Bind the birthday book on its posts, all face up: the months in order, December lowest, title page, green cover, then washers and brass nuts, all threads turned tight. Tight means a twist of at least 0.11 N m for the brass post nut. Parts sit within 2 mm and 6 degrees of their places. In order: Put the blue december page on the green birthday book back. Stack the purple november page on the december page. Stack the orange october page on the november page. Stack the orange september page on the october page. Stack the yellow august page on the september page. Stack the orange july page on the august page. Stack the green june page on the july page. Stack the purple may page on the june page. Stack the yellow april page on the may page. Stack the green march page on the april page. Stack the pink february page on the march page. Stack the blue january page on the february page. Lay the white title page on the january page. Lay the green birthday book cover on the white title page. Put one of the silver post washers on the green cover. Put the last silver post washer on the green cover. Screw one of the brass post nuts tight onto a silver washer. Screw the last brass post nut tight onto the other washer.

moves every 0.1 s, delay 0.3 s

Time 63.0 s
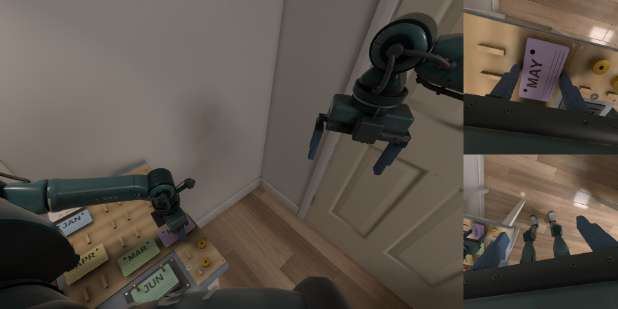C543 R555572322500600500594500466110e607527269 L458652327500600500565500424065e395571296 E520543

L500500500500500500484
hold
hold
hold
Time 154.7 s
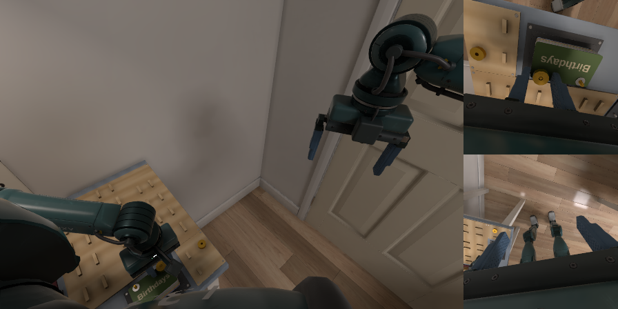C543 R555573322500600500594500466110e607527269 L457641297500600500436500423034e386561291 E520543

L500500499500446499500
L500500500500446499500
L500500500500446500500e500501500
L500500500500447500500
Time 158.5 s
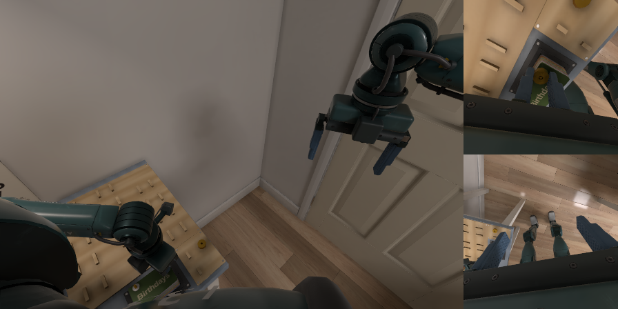C543 R555572322500600500594500466110e608527269 L456641297500600500573500431023e385563288 E520543

L501500500500555500500
L501500500500555500500
L501500500500555499500
L501500499500555499500e501494505
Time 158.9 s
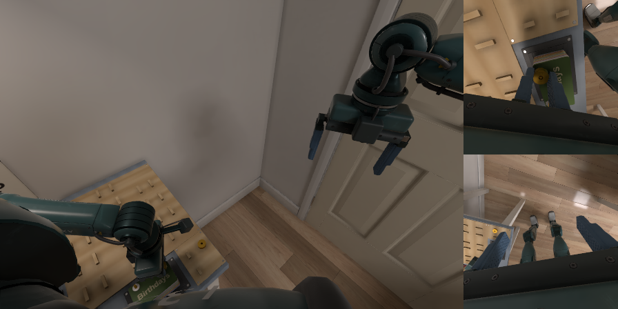C543 R555572322500600500594500466110e608527269 L456641297500600500501500400023e386562289 E520543

L501500499500555500500
L500500499500555500500
L500501499500555500500
L500501499500555500500
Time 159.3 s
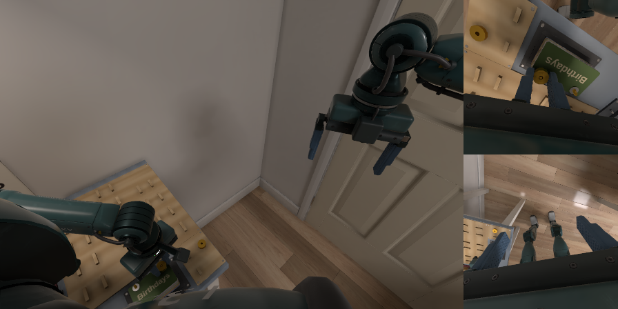C543 R555572322500600500594500466110e608527269 L456641297500600500429500429023e386560291 E520543

L500500499500556500500
L500500499500555500500
L500500499500555501500
L500500499500555501500
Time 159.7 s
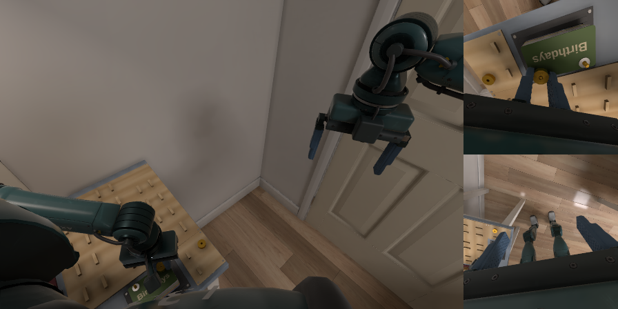C543 R555572322500600500594500466110e607527269 L457641297501600501400501502023e386559292 E520543

L500501500500544500500
L499501500500523500500
hold
hold
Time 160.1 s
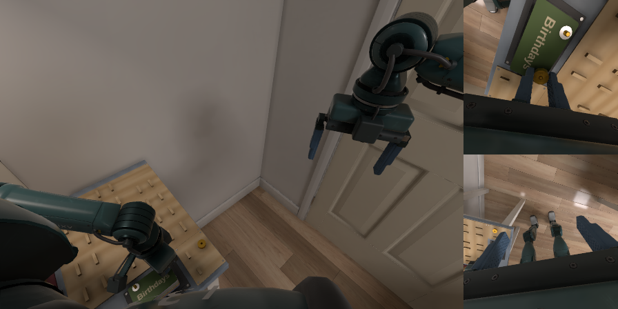C543 R555572322500600500594500466110e607527269 L457641297500600500430500571023e387558293 E520543

L500500500500501501511
hold
L500500500
hold
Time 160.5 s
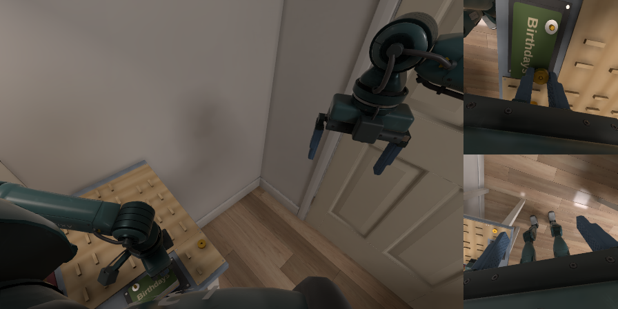C543 R555572322500600500594500466110e607527269 L457641297501600500439500579023e387558293 E520543

L500498500
L501491501
L503483503500499499500
L508485507500495499500
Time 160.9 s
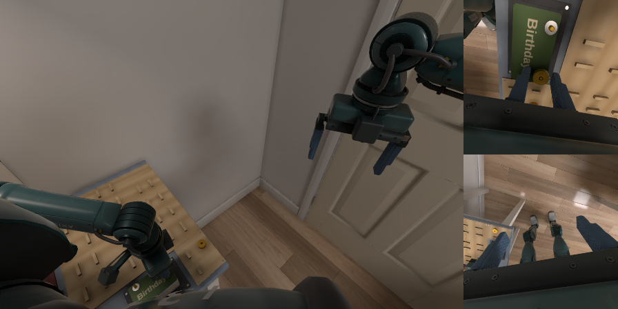C543 R555572322500600500594500466110e607527269 L456641297500600500439500579034e387558294 E520543

L512491511500490500500
L513497512500477500500e510506511
L511499509500465500500
L509500508500460500500
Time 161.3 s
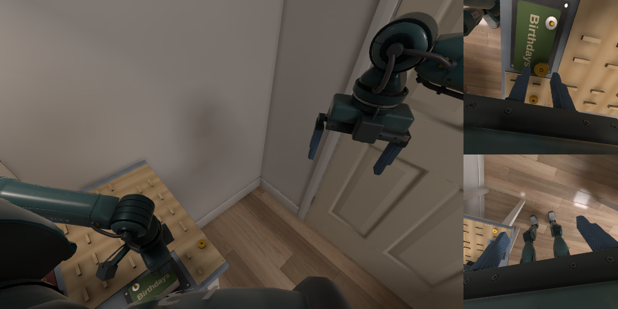C543 R555572322500600500594500466110e607527269 L459636299501600500435500576034e388558295 E520543

L508500507500459500500
L509501507500459500500
L509501508500459500500
L509501508500459499500
